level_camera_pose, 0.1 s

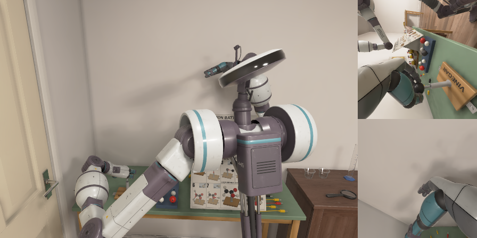R 171 215 1468, -93 38 2, 7 13 99, 119, tips 21 -14 152, 30 130 154, 6 130 155. L -299 783 1278, 7 59 80, -100 4 6, 30, tips 21 -34 153, 33 -85 155, 8 -83 154. Base. Camera 926, 0 32 95, 100 -1 0
R543554617407538502507513599119t500500500i500500500m500500500 L425696570507559580400504506030t500500500i500500500m500500500 B500500500

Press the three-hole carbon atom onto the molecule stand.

L425696570507559580400504506015t504468489i497520494m500514495
